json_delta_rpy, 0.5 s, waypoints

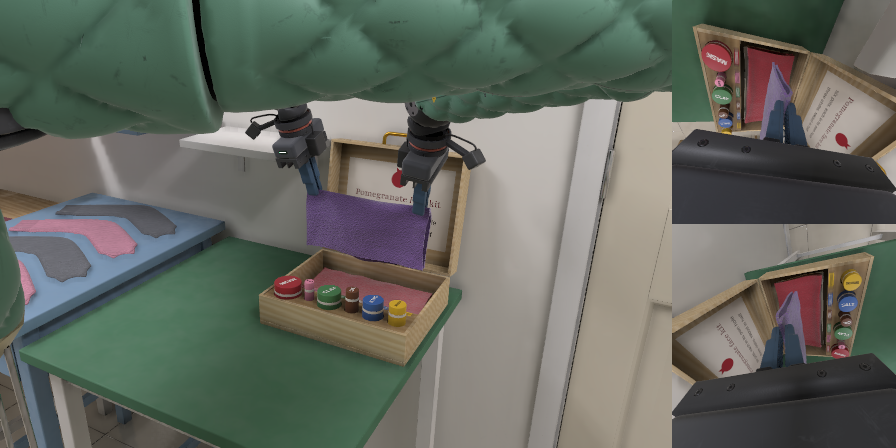R 786 -300 1003, 28 15 -95, -96 -1 -29, 6. L 785 -83 1003, 28 -13 -95, 96 0 28, 4. Base. Camera -117 -612 1337, 82 44 -37, 47 -88 1

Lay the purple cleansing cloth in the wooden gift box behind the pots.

{"right": {"position": {"x": 75.1, "y": 0.6, "z": -77.0}, "rotation": {"roll": -0.2, "pitch": -3.4, "yaw": -0.2}, "grip": 0.06}, "left": {"position": {"x": 75.5, "y": 0.9, "z": -77.7}, "rotation": {"roll": -0.2, "pitch": -3.6, "yaw": 0.0}, "grip": 0.01}}
